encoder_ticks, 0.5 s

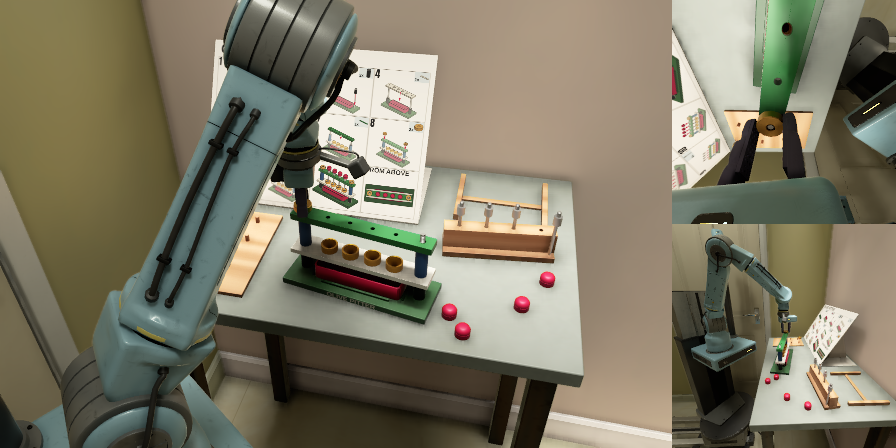R joints 16 31 55 117 -49 58 -95, 444 188 146, 0 0 -100, -66 -75 0, 28. Torso joints 524. Base. Camera -27 -457 736, 50 60 -62, 75 -66 -3
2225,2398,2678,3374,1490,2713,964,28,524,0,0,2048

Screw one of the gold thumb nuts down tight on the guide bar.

2180,2374,2620,3378,1540,2683,1197,0,524,0,0,2048
